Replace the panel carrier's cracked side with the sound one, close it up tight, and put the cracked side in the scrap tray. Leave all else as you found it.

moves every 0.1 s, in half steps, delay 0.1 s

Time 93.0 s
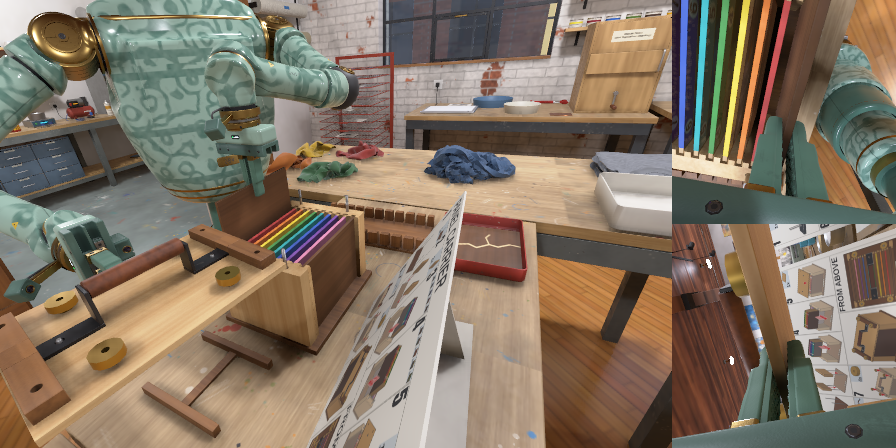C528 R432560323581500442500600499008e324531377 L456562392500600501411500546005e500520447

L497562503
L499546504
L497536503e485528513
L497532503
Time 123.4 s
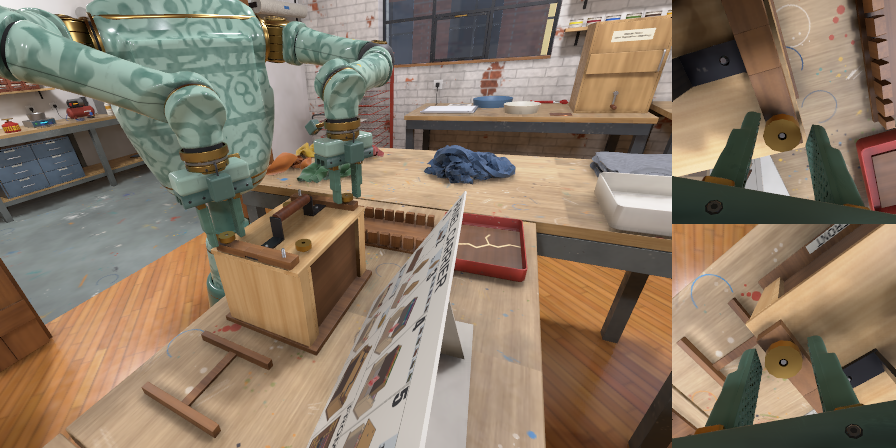C528 R450569364501600500569500573038e383484356 L501569401500600500577500564038e524506469

R499498501500382500500 L499498501500382500500
R500498500499384499500 L499500501500384500500
R500500500499384499500 L500500500499382501500
R500500500500382500500 L500498500499382501500e503474494
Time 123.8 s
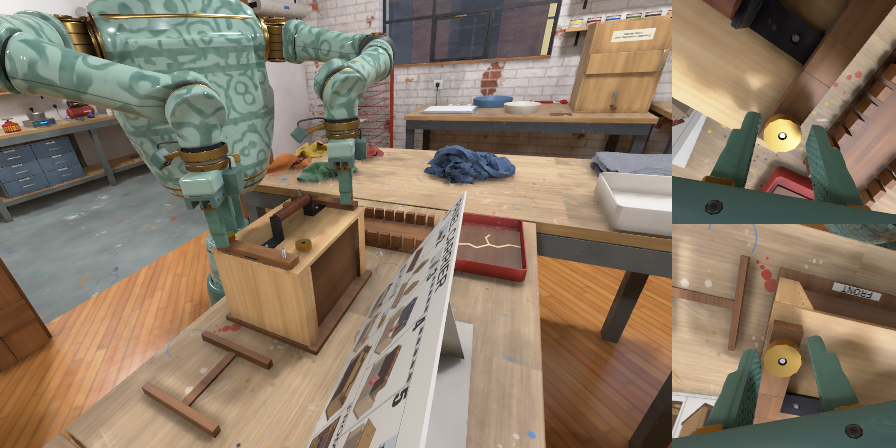C528 R450569364501600500490500599038e381489355 L500570401500600501502499600038e524502468

R499500501500382500500 L499498501500382500500
R499500501501382499500 L499498501500382500500
R500500500500384497500 L500498500499384501500
R500500500499384499500 L500498500499384501500
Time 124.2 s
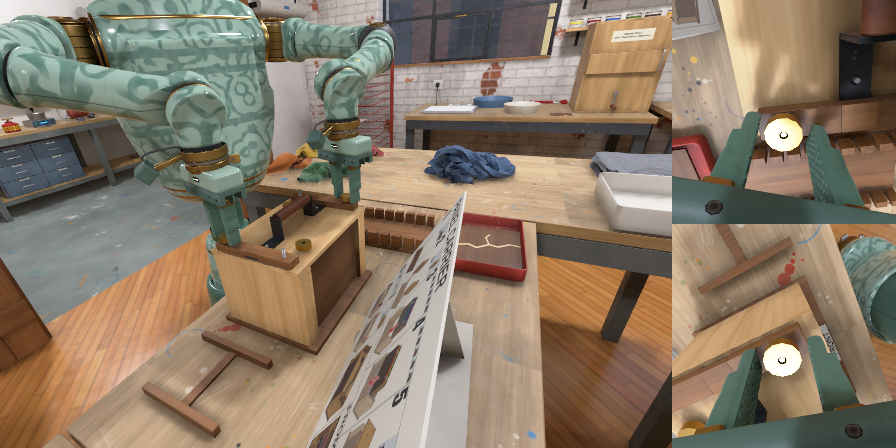C528 R449569364500600500418500557038e379494355 L500569401500600500425500566038e525497467

R500498500499382499500e494512500 L500498500500384500500
R500498500500384500500 L499500501500384500500
R499500501501382499500 L499498501499382501500
R499500501501382499500 L499498501499382501500
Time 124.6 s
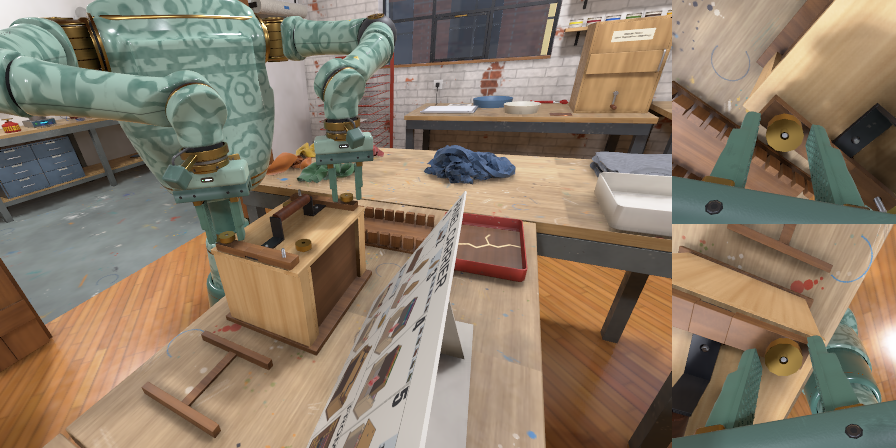C528 R450569364500600500403500475038e379498355 L500570401500600500401500487038e524493466

R500498500500382497500 L500498500499382501500
R500500500499382499500 L500500500499382501500e494472489
R500500500499384499500 L500498500499384501500
R500500500499382499500 L500498500499382501500
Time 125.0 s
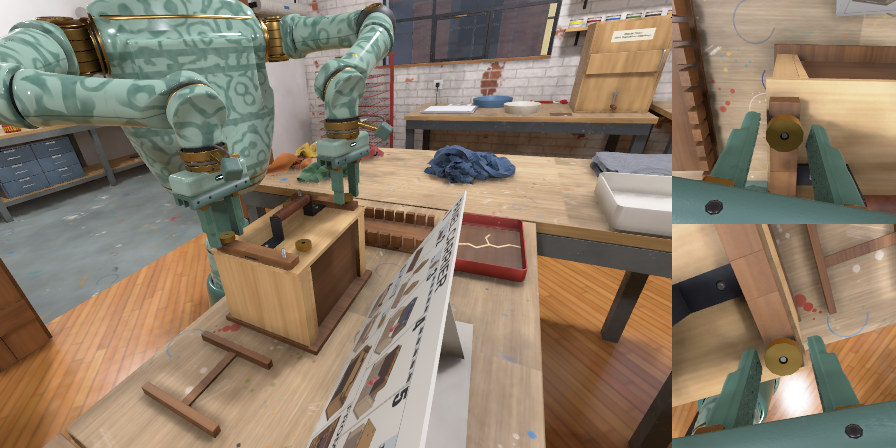C528 R450569364500600500456500410038e377502355 L500570401500600500445500416038e524488465

R499500501501390499500 L499498501499390501500
R499498501500432500500 L499500501500430500500
R499498501500474500500
hold
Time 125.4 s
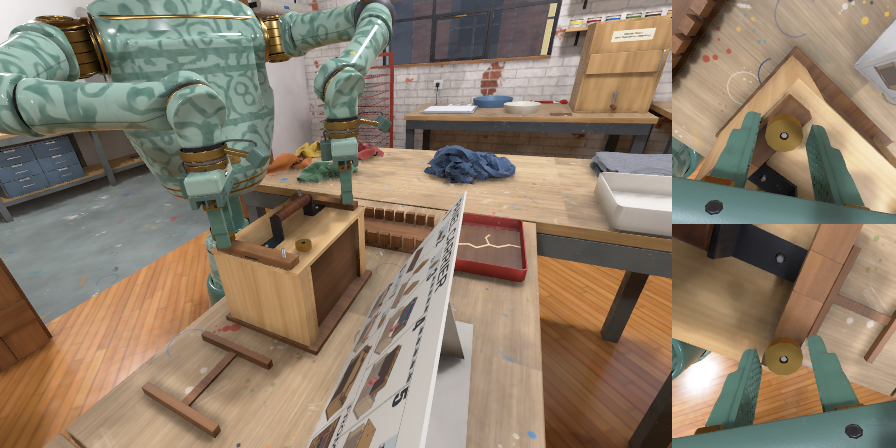C528 R449569364500600500517500401038e377506356 L500570401500600500506500400038e523483463

hold
R501500501500548500478 L499498501500548500478
R501500501500596500500 L499498501500596500500
R500498500499616501500 L499498501501616501500
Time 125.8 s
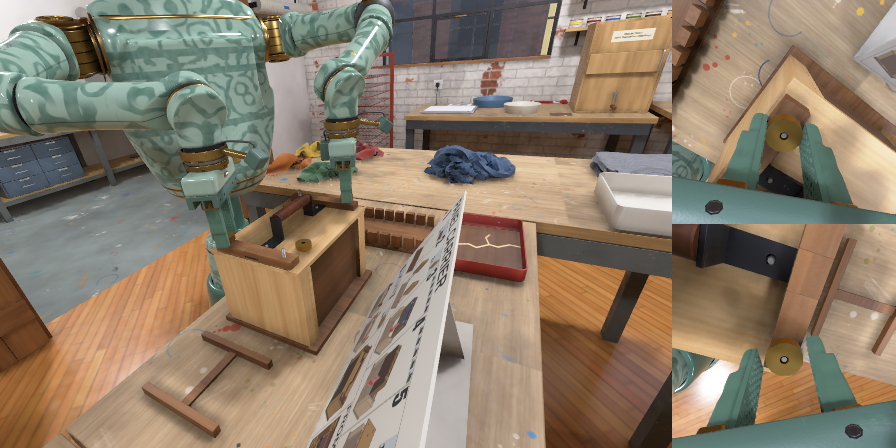C528 R450569364500600500494500400027e377506356 L500569401500600499483499401027e523484463

R499498501499618501500e504472496 L499498501500616500500
R499498501500620500500 L499498501501618499500
R499498501500616500500 L499498501501618499500
R499498501499618501500 L500498503501620499500
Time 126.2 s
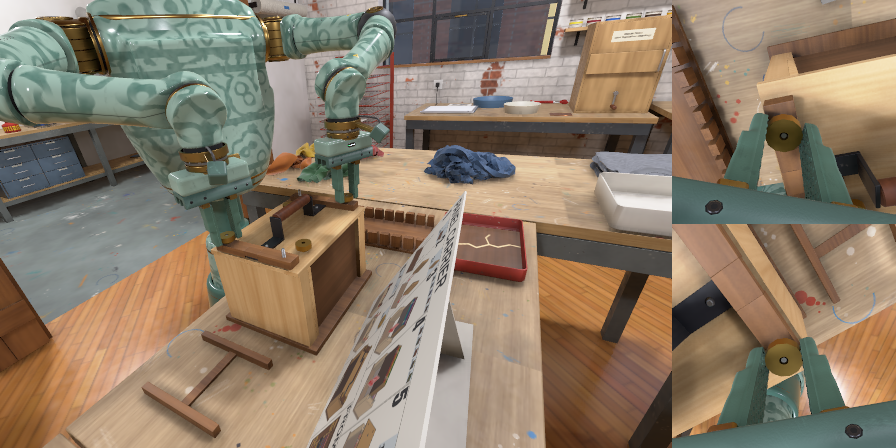C528 R450569364500600500421500439027e378501355 L500569401499600500414499448027e524490465

R499498501500618503500 L500500503501616499500
R499498501500618503500 L500500503501616499500
R499498501500618503500 L500500503500618497500
R499500501500618503500 L500500503500618497500
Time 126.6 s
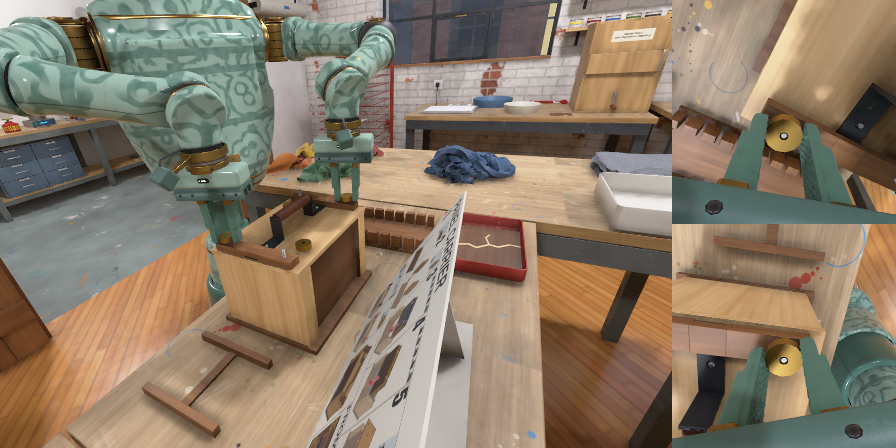C528 R450569364501600500402501521027e378497355 L500569401499600500405499532027e525495466

R499500501500616503500 L500500503500618497500
R499500501500616503500 L500500503500616497500
R499500501500618503500e513472501 L500500503500618497500
R497500503500618503500 L500500503500618497500
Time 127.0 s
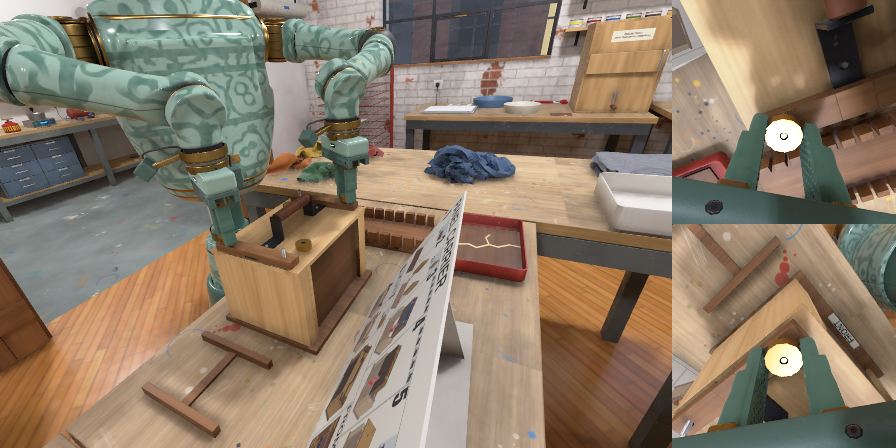C528 R450569363501600500451501587027e380493355 L500569401499600501461499592027e525499467

R497500503501618501500 L500500503499618499500
R497500503501618501500 L500500503500618500500
R497500503503618503500 L500500503500618500500e499512504
R499500504503618503500 L500500503499618499500
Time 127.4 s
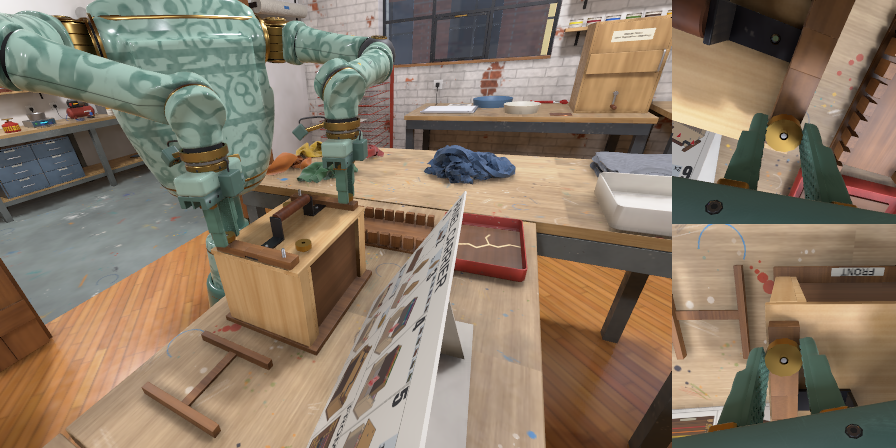C528 R450569363501600499535501594027e382488355 L500569401500600500546500589027e524504468

R499500504501616501500 L500500503499616499500
R499500504501618501500 L500500503500618500500
R499500504501618501500 L500500503501618499500
R499500504500618503500e517470508 L500500503501618499500
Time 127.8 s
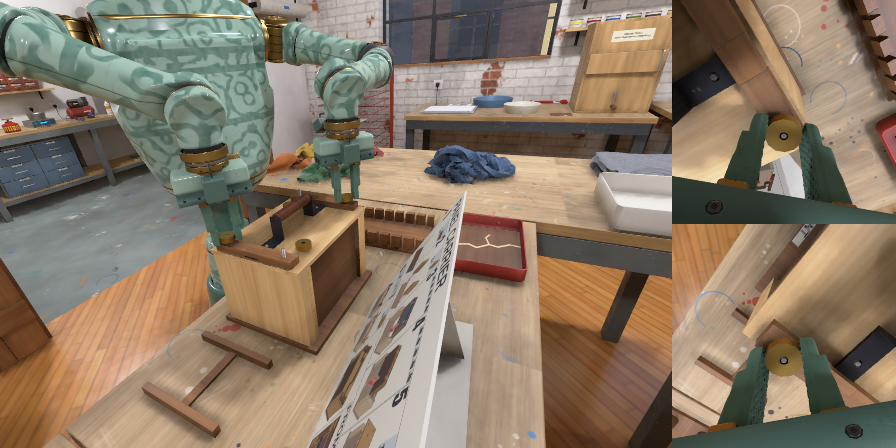C528 R450569363501600500594499535027e384483356 L500569401500600500597500524027e524507469

R499500504500610503500 L500500503500610500500
R499500504500570503500 L500500503500570500500
R499500504500518500511 L499500501500520500511
R499500504500456500500 L499500501500456500500
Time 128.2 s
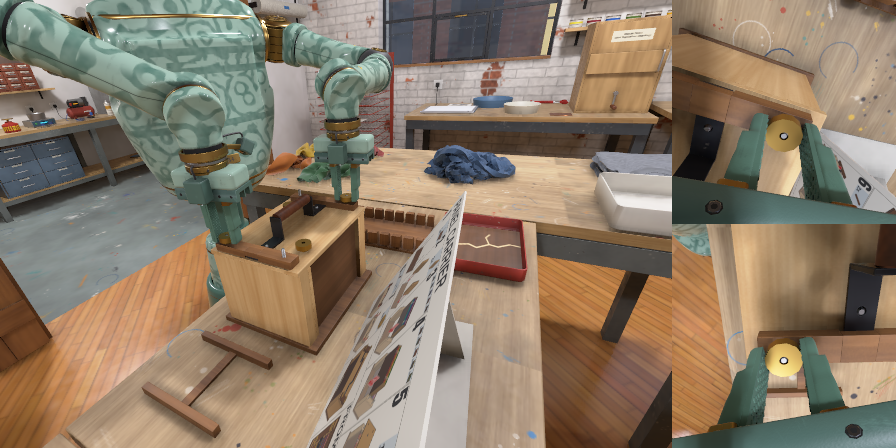C528 R450569363501600500596499473027e386477357 L500569401500600500593500462027e523510470

R499500504500408500500 L499500501500408500500
R500498500500384500500 L499498501500386500500
R499498499500382500500 L500498500500384500500
R500498500501382499500 L500500500500382500500
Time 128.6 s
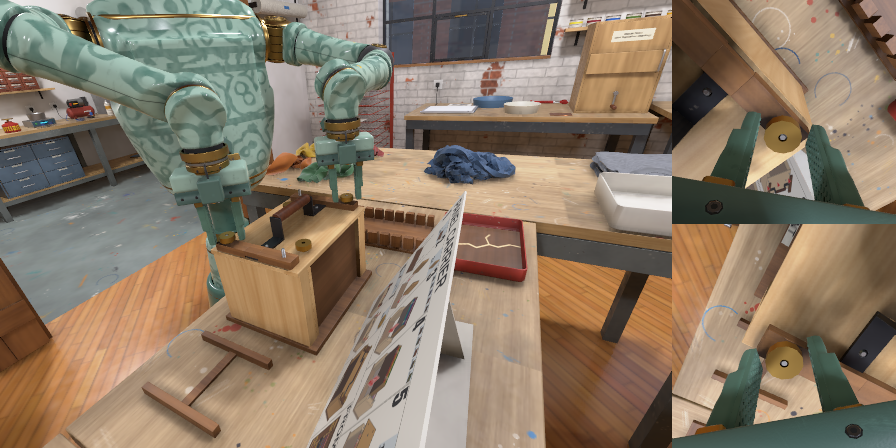C528 R450569364500600500593500537038e384481356 L500570401500600500597500525038e524508469

R500500500500382497500e490522496 L500500500500380500500
R500500500499382499500 L499498501500380500500
R499498501499382499500 L499496501500382500500
R500498500500380500500 L499498501500382500500
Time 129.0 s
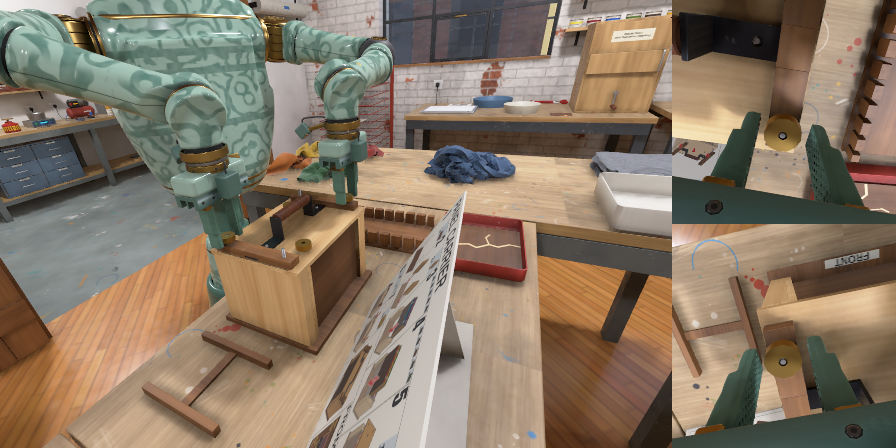C528 R450569364500600500532500595038e382486355 L500570401500600500543500590038e524504469

R500500500500382500500 L499500499500384500500
R500500500501384499500 L500500500500384500500
R499500501501382499500 L500498500499382501500e501476493
R499500501499382499500 L499498501499382501500
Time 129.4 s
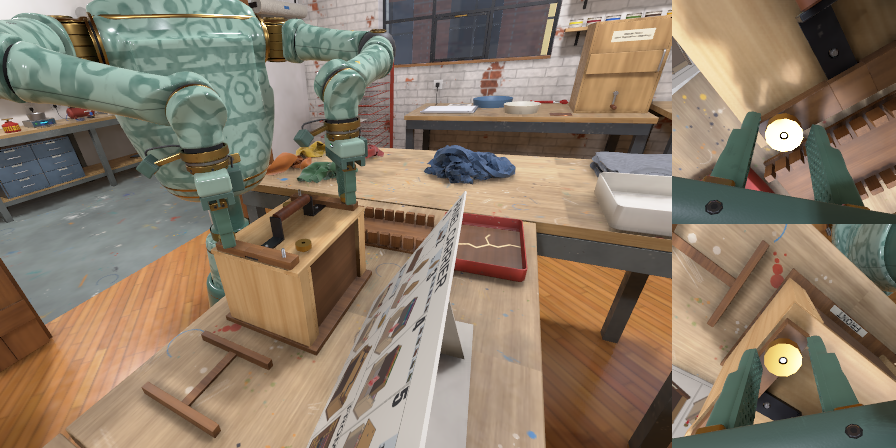C528 R450569364500600501449500586038e380492355 L501570401500600501459499591038e524500467

R500500500499382499500 L499498501500384500500
R500500500500382497500e494516500 L499498501500382500500
R499500501501382499500 L500500500499382501500
R500498500499382499500 L500498500499382501500
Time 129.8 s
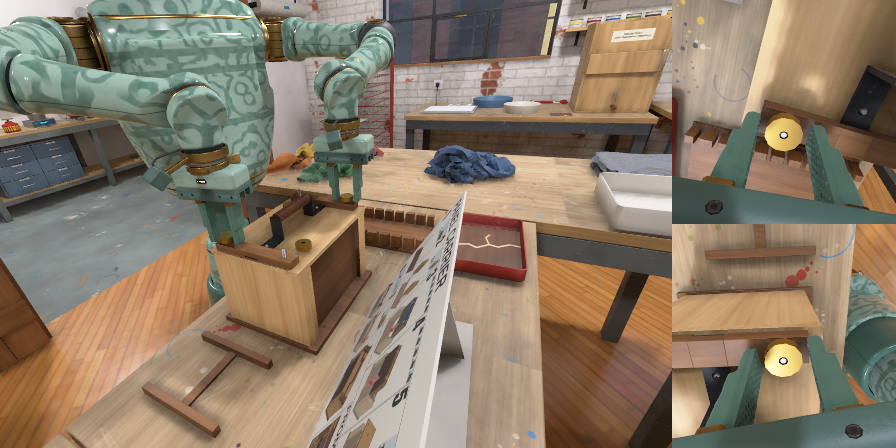C528 R450569364500600500401500517038e379496355 L500570401500600500404500529038e524495466

R500498500499382499500 L500498500500382503500
R500498500500382500500 L499498501499382501500
R499500501500382500500 L499500501500382500500e496474490
R499500501501382499500 L500498500500382500500
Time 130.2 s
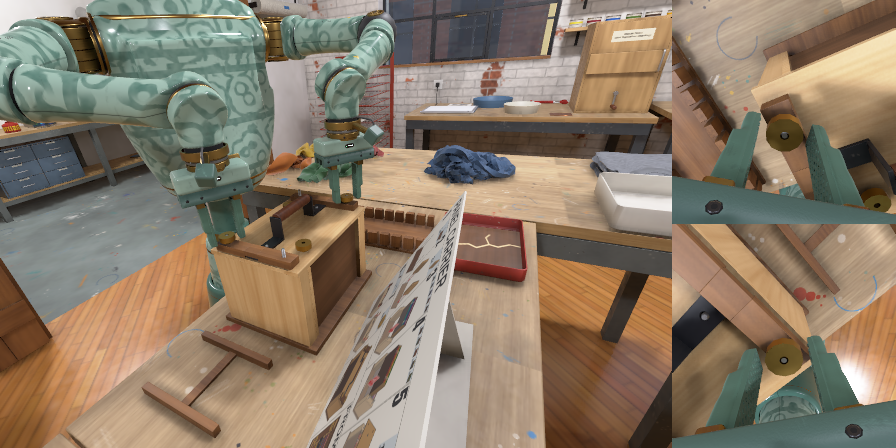C528 R450569364500600500423500436038e378501355 L500570401499600500416499446038e524491466

R499500501501382499500 L500498500499382501500
R500500500500380497500 L500498500499382501500
R501500501500390497500 L499500501499390501500
R500500500500430500500 L500498500500430500500
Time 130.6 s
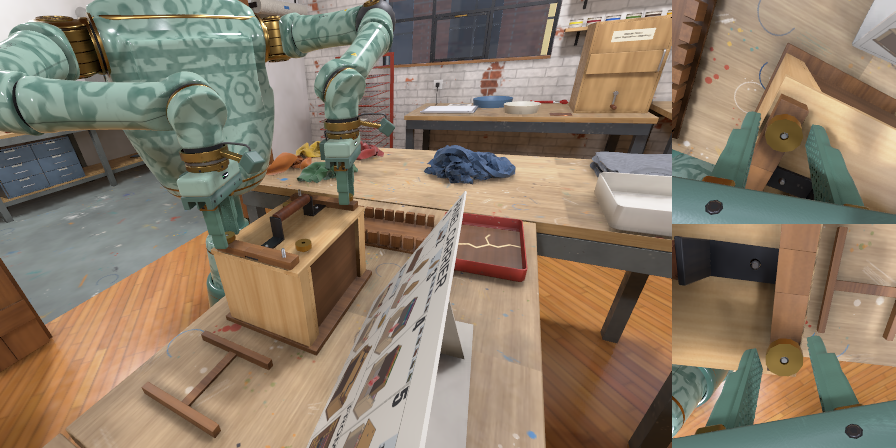C528 R450569364500600500498500400038e377505356 L501570401500600500486500401038e523486464

R500498500 L499498501500474500500
R499498501500496500500
hold
hold
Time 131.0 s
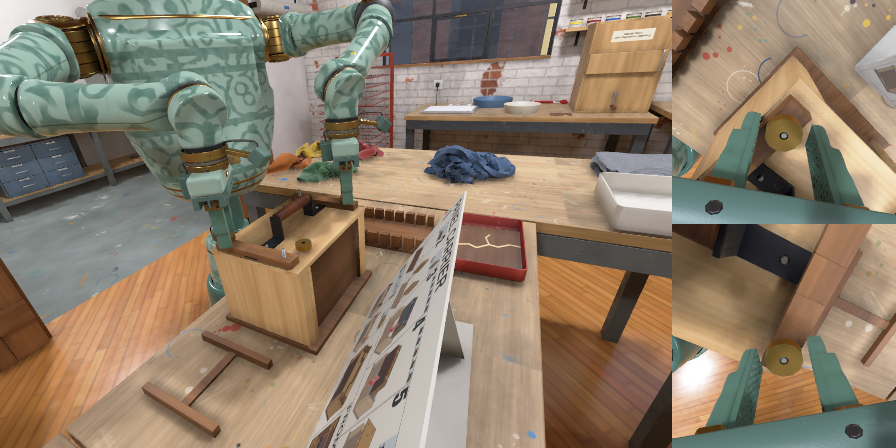C528 R450569364500600500519500402038e377507356 L500570401500600500507500400038e523484463

R499500501500548500478 L499500501500546500478
R499500501499594501500e504478496 L499500501500594500500
R499500501499612501500 L499500501501614499500
R499500501500614500500 L499500501501616499500
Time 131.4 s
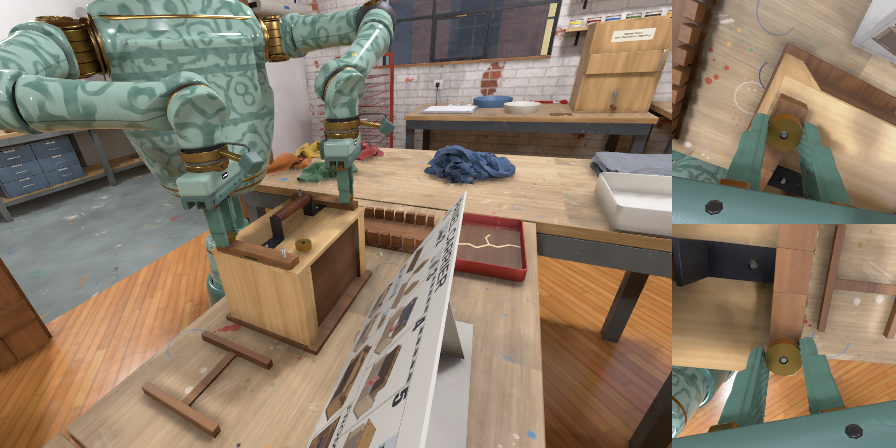C528 R449569364500600500476500403026e377505356 L500570401499600499464499407025e524486464

R499500501500616500500 L499500501501614499500
R499500501499616501500 L499500501501614499500
R499500501500616503500 L499500501501616499500
R499500501501614501500 L499500501501614499500e500516503
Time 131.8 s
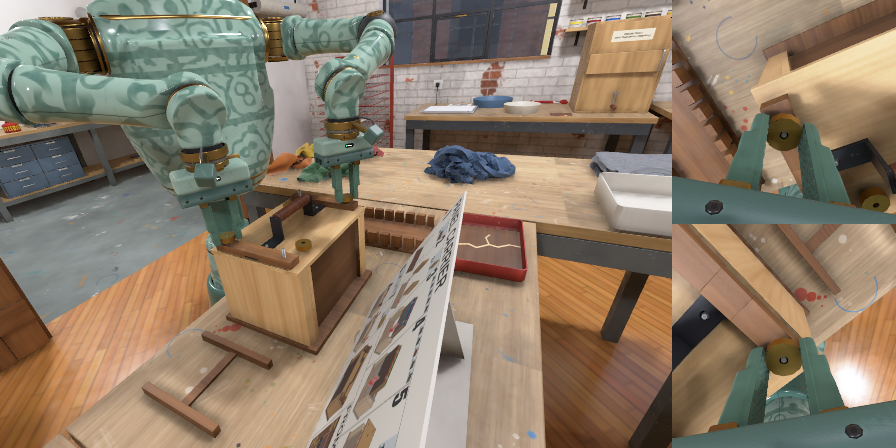C528 R450569364501600500412500453026e378501355 L500569401499600500407499464025e524492466

R499500501500616503500 L499500501501616499500
R499500501500616503500 L499500501501616499500
R499500501499616501500 L499500501500616497500
R499500501500614503500 L499500501500616497500
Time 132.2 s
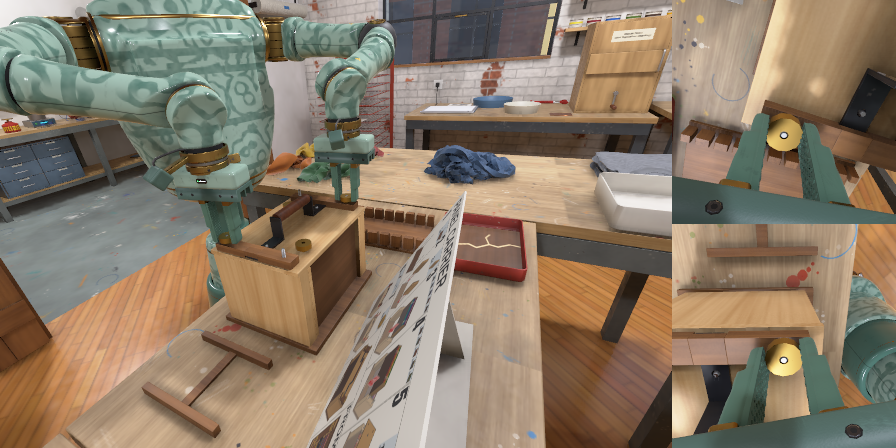C528 R450569364501600500406501535026e379497355 L500569401499600500411499546025e525496467

R499500501501614501500e508474500 L499502501500614497500
R497500503501614501500 L499502501500614497500
R497500503500616503500 L499502501500616497500
R497500503500614503500 L500502503500614500500
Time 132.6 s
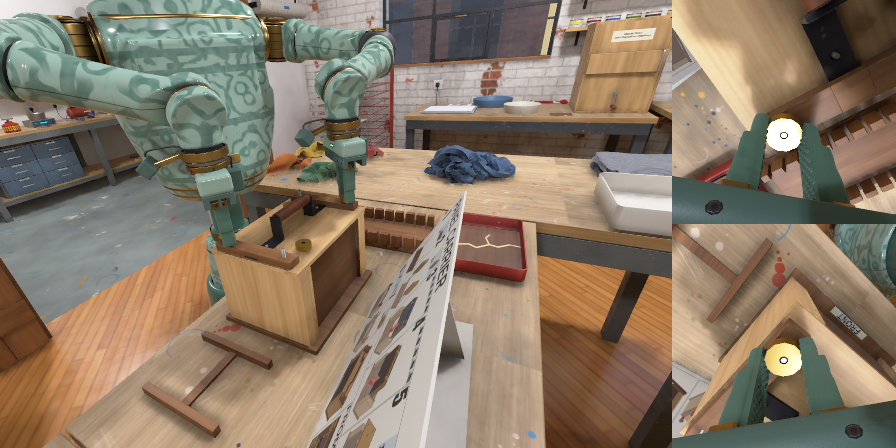C528 R450569363501600500464501593026e380492355 L500569401500600500476499597025e524500467

R497500503501614501500 L500502503500614500500
R497500503501616501500 L500502503500616500500
R497500503501616501500 L499502501499616499500
R497500503500616503500 L499502501499616499500
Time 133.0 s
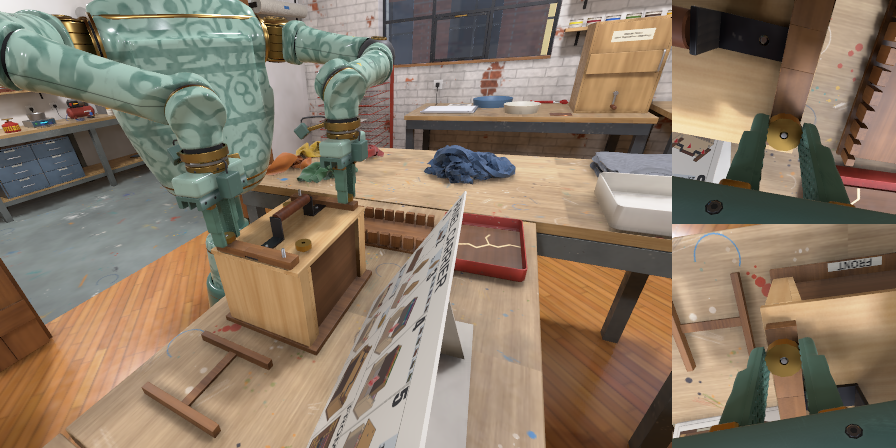C528 R450569363501600500546500589025e382487355 L500569401500600500556500583025e524504468

R497500503500616503500 L499502501500616500500
R497500503500608503500e518472507 L500502503501608499500
R497500503500572503500 L500502503500570500500
L500502503500528500500
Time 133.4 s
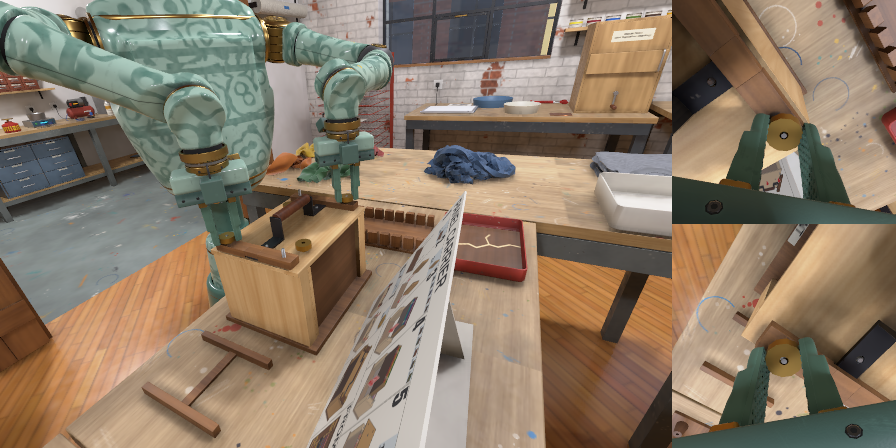C528 R450569363501600500595499532025e384482356 L500569401500600500598500519025e523508469

hold
hold
L500502503500516500500
L500502503500530500500
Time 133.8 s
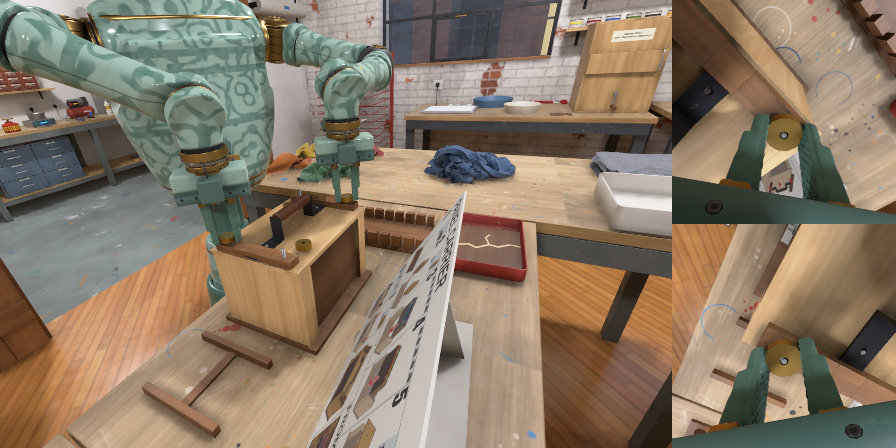C528 R450569363501600500596499527025e385481356 L500569401500600500599500513025e523509469

L499502504500524500500
hold
hold
L499498501500500500500
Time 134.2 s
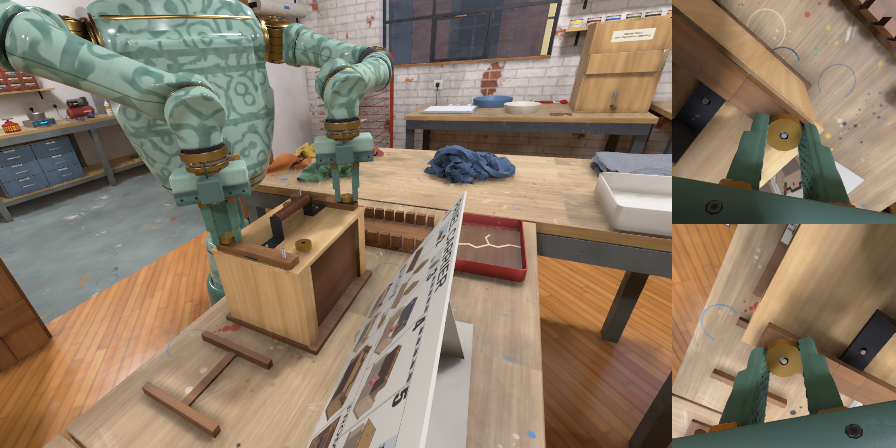C528 R450569363501600500596499527025e384481356 L500569401499600500600501501025e523509470

hold
hold
hold
R497500503501502501519 L499498501500500500519
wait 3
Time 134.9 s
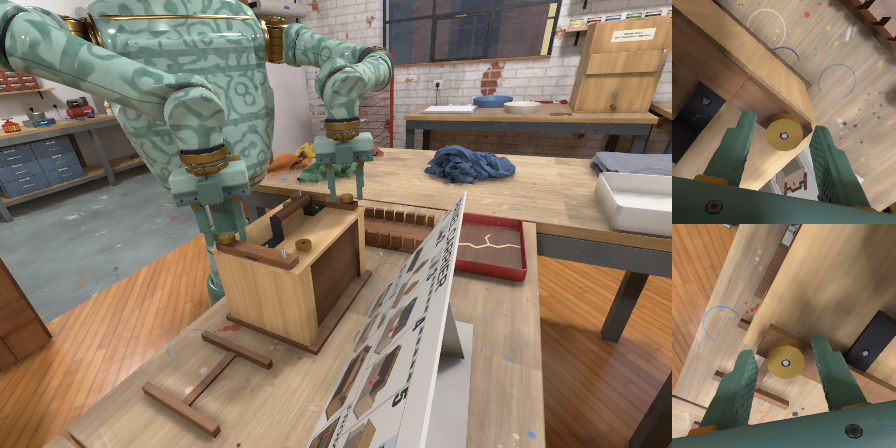C528 R449569364500600500597500526044e384481356 L500569401499600500600501501044e523509470

R501498501
R501480501 L501484501
R503460500500498500500 L499462501
R510452496500486500500 L490454504500488500500
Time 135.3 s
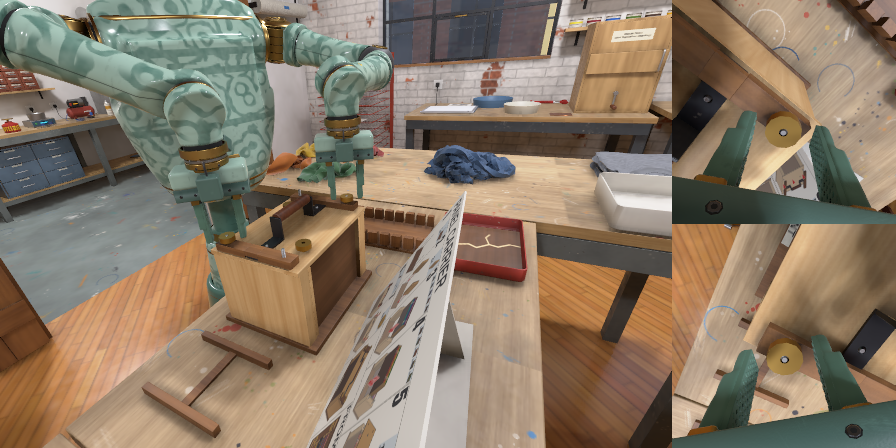C528 R450567364500600500597500526044e384480356 L501567401499600500600501501044e524508470

R520460494500470500500 L479460507500472500500
R535476490500448500500 L466474509500450500500
R548488485500430500500 L453486513500432500500
R558496484499414499500 L442494513501416501500
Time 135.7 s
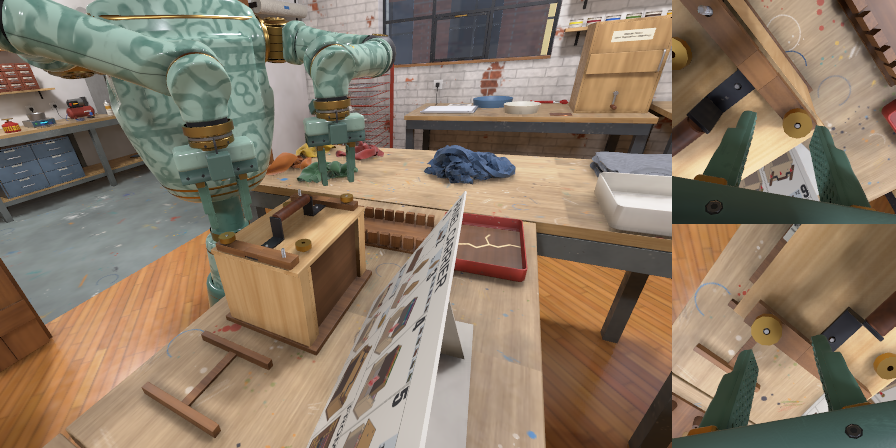C528 R455560362500600500586500552044e386478357 L495560403500600499596500527044e525503469

R566500486500402497500 L431498514501402501500
R568508491501398499500 L427506509501396501500
R569514495499396499500 L428512505500396500500
R568518499499400499500 L432516501500400500500
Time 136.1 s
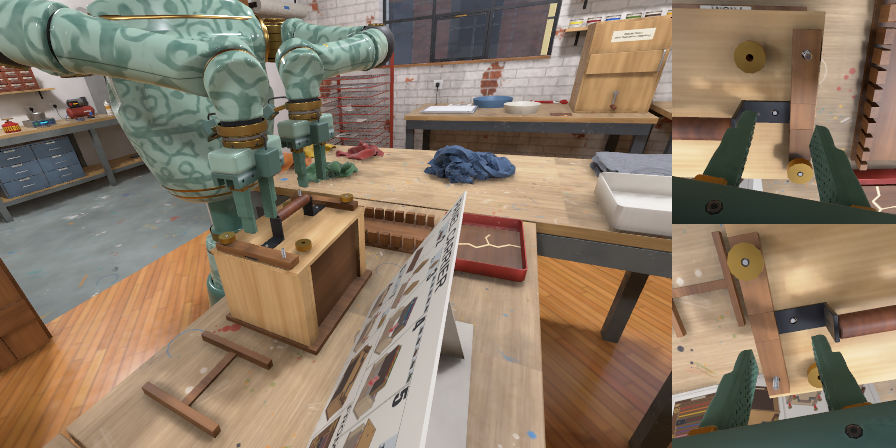C528 R469560359499600501531499595044e396487361 L481561405500600500555500583044e523497464

R562518502500408497500 L436518499499408501500
R551516502500426497500 L448514499499424501500
R535512501497448497500e536514529 L463510500500448503500
R521506501497470497500 L479504499501472501500
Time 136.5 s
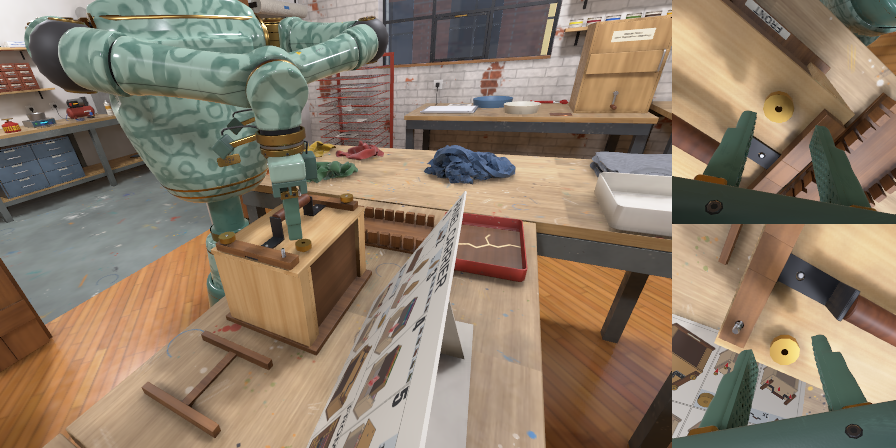C528 R481564360499600501472498596044e409496369 L469564405500600500498500600044e518495457

L492502500500488500500
hold
hold
R500506500500482500500 L503506497500482500500
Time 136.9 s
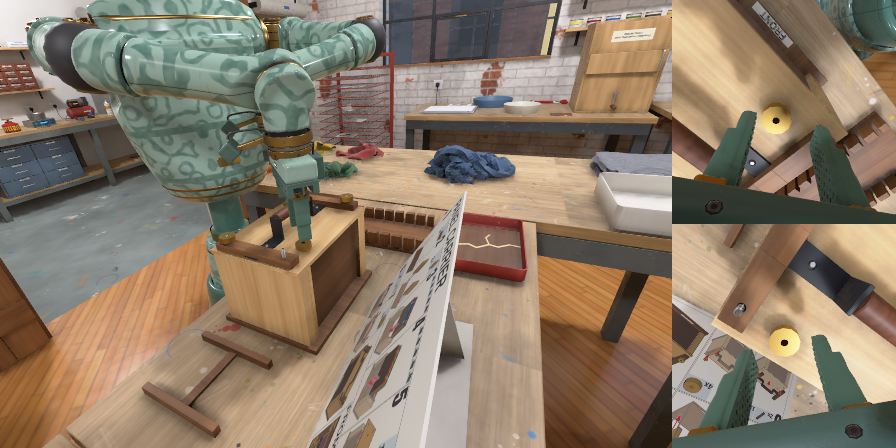C528 R482564360500600500463500593044e412496371 L467565405500600500489500599044e517494455

R501512501500462500500 L506512497500462500500
R501518501500450500500 L507518496500452500500
R501522501499450499500 L508522494500450500500
R501530501499466499500 L504530499499466501500
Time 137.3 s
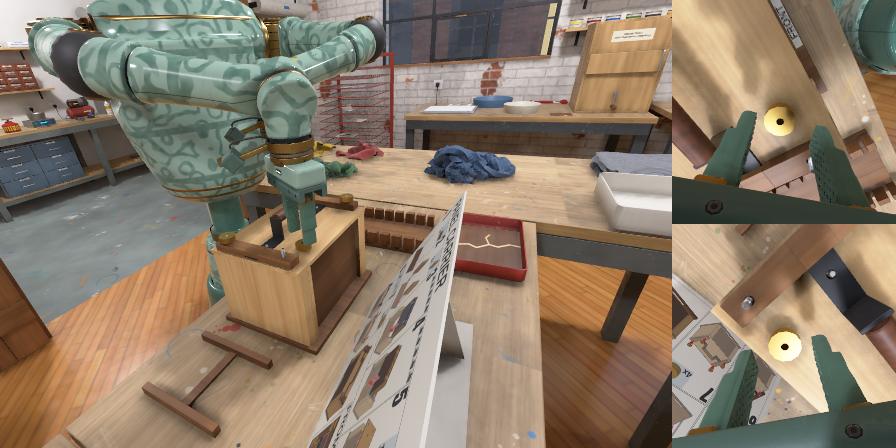C528 R483567360499600500440499580044e412499372 L469568404500600500463500593044e517494455

R501532501500484500500 L501532501499484501500
R500522503500496500500 L501522501
R500506500499500499472 L500508500500500500472
hold
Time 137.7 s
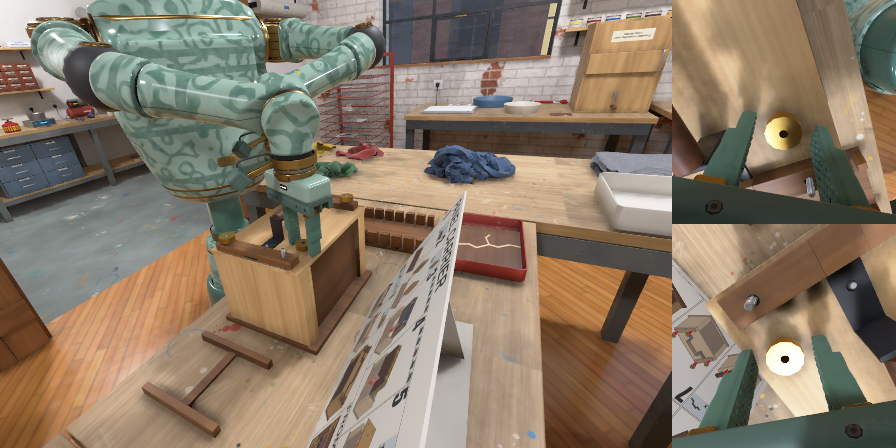C528 R483573360500600500431500572039e413503374 L469573404499600500452500588041e516498455

hold
hold
hold
hold
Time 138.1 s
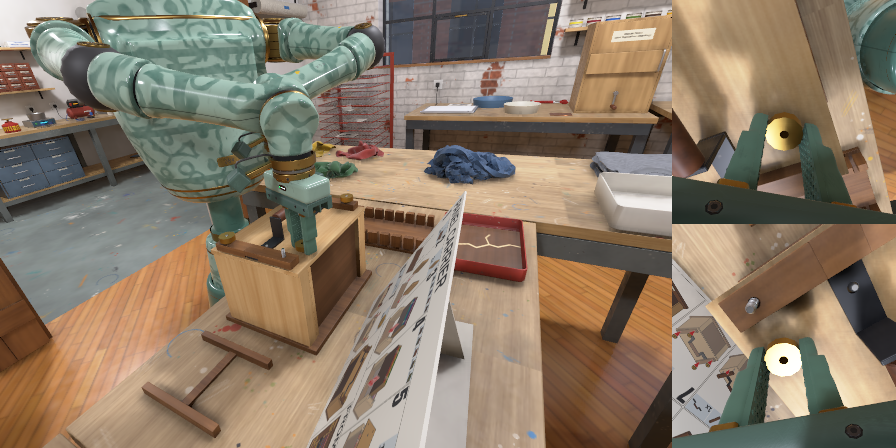C528 R483573360500600500431500572025e413503374 L469573404499600500452500588027e516498455

R499478501500496500500 L500478500500496500500
R500460503500488500500 L500460500500488500500
R500458503501468499500 L500458500499468499500
R500468503503446500500 L499470501500446500500
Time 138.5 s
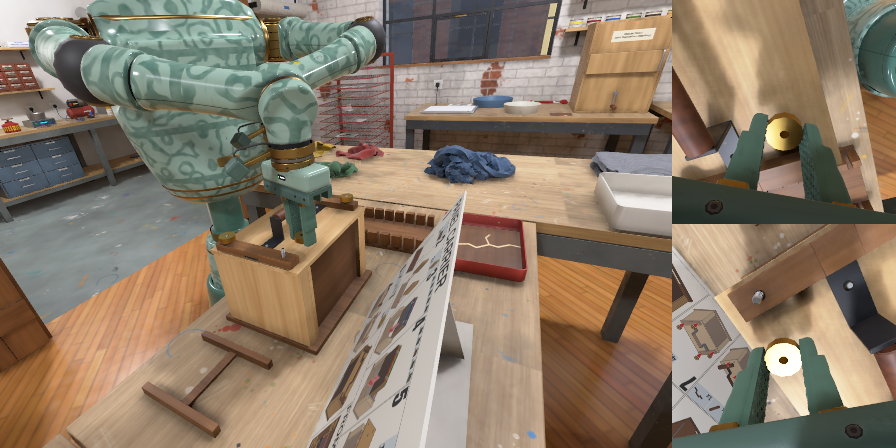C528 R483568360500600500426500567025e412501372 L469568404500600500447500585027e517495455

R499470499500424500500e501488496 L499470501501424501500
R499468499500408500500e496486496 L500468503500408500500
R494470492500400500500e491492494 L503470508500400500500
R489476486500400500500e489500492 L507476515500398500500
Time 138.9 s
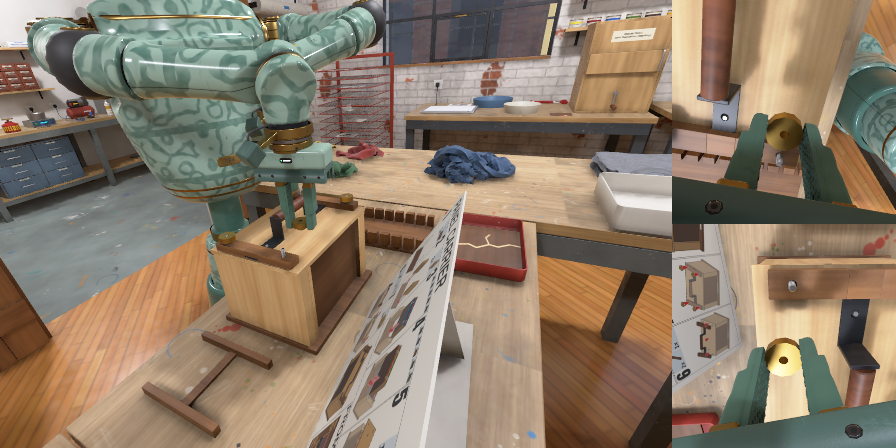C528 R483561360500600500401500516025e411498371 L469562404500600500409501541027e516487454

R483484478500400497500e484506485 L510482524500398503500
R480488475501398499500e480506486 L513488527499398501500
R480490472500400500500e483506489 L513490530499400501500
R480490475499402499500e484508487 L513488530501402501500
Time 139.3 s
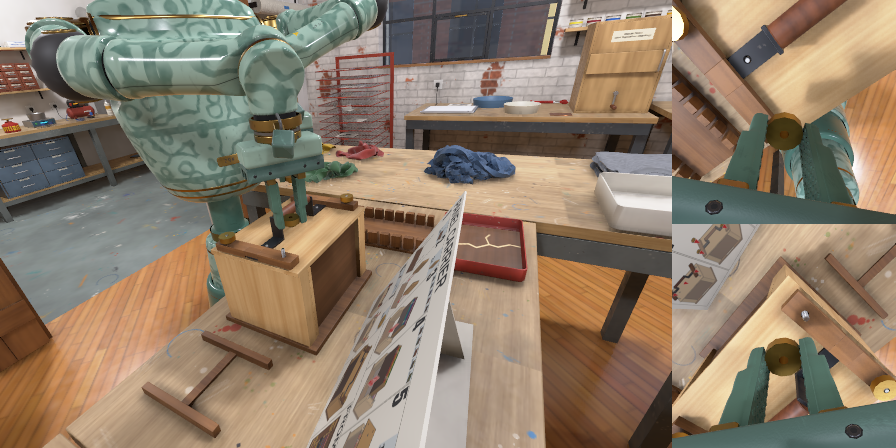C528 R479558355500600501416500445025e408499369 L472559409500600499405500469027e518478457

R483490478499412499500e483506489 L512490528501412501500
R484492482500428500500e490506493 L510492521500428500500
R490500487500450500500e493504496 L506498514500450500500
R494506492500470500500 L504504510500470500500
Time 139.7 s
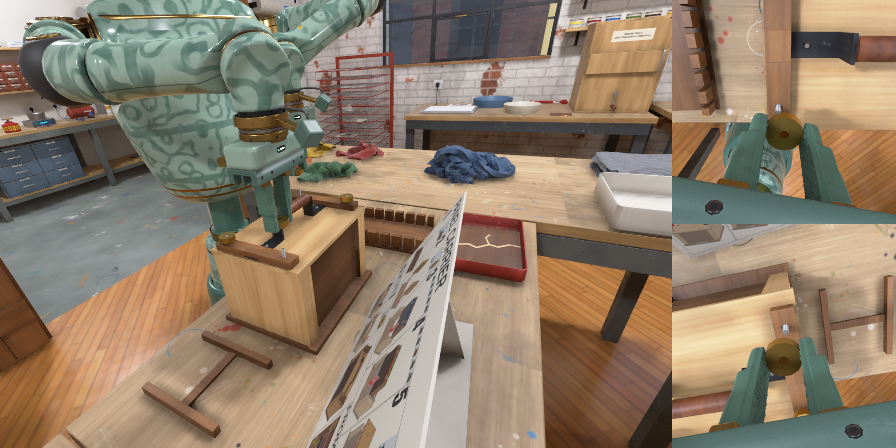C528 R476557350500600500461500408025e405500367 L474557414500600500439500421027e519471461

R497504497500486500500 L503504506500486500500
hold
hold
hold
hold
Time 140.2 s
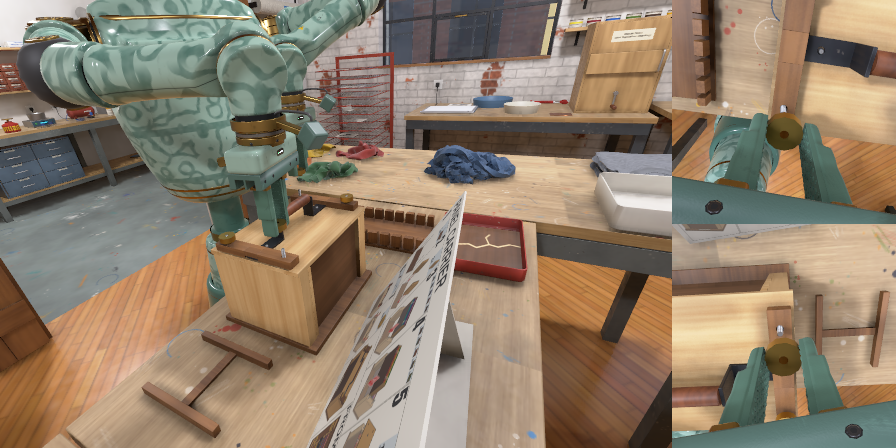C528 R475558350500600500470500404025e404501367 L475558415500600500447500415027e519470461

R501516501 L494518503
R504532504 L492534506
R503534506 L493534504
R500524503 L497526503
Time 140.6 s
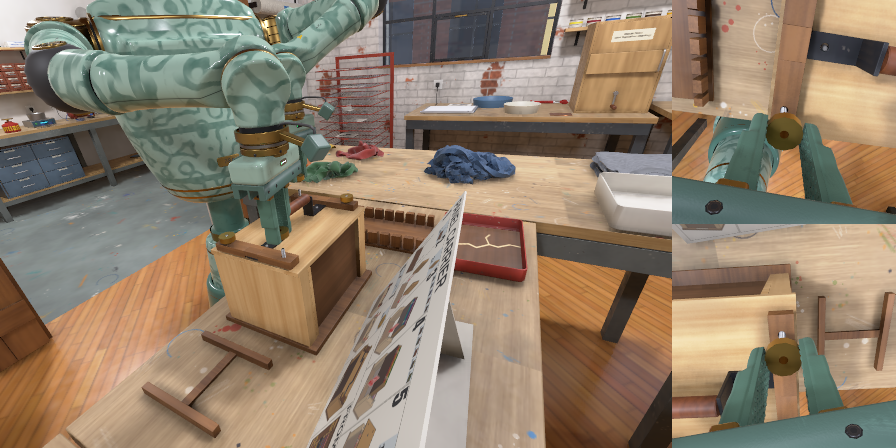C528 R476562350500600500470500405025e405503368 L474562415500600500447500415027e519472460

R499520501 L499520501
R500516500 L499518501
R500510500 L499512501
hold
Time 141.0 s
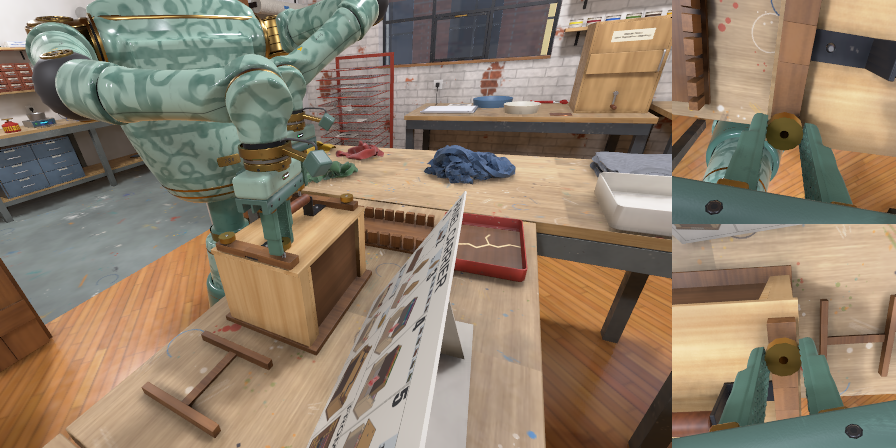C528 R476566350500600500470500405025e406505369 L473567416500600500447500415027e519476459

hold
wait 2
R503502500
hold
R503502503
